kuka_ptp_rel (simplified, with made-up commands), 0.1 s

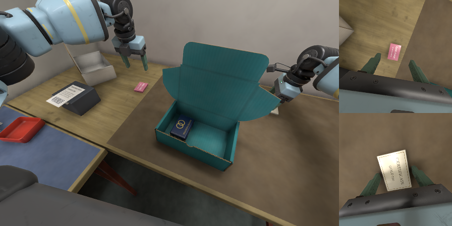R joints 124 30 -97 44 -76 83 -63, 695 -311 15, 3 16 -99, 97 -24 -1, 85. L joints 137 31 -100 60 -82 84 -155, 695 274 123, 19 -2 -98, -6 -100 1, 77. Torso joints 318. Base. Head 13 48. Camera 219 17 396, 65 15 -75, 22 -98 0

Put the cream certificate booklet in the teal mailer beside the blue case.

R: PTP_REL {A1 -0.02, A2 -0.17, A3 -0.01, A4 -0.25, A5 0.02, A6 0.11, A7 -0.09}
R: GRIP(82.0)
